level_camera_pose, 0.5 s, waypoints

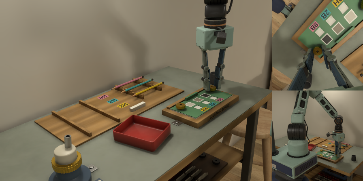R 228 344 846, 0 100 0, -97 0 -24, 26. Base. Camera 396, -2 39 92, 100 6 0
R557586462500600500403500476026 B500500500

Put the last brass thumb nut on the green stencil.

R557586462500600500403500476036
